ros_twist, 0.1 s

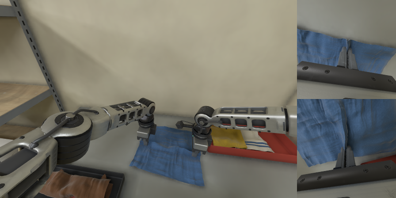R 460 -247 14, 0 0 -100, 93 -36 0, 2. L 541 -39 14, 1 0 -100, 94 -35 0, 2. Base. Head -6 32. Camera 129 -9 512, 85 -9 -52, -10 -100 0

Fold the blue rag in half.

right_twist: {linear: {x: -0.001, y: -0.005, z: 0.058}, angular: {x: -0.02, y: -0.04, z: 0.00}}
right_gripper: {position: 0.004}
left_twist: {linear: {x: 0.002, y: 0.004, z: 0.053}, angular: {x: -0.05, y: -0.08, z: 0.00}}
left_gripper: {position: 0.002}
cmd_vel: {linear: {x: 0.000, y: 0.000}, angular: {z: 0.00}}
head: {pan: 0.00, tilt: 0.00}
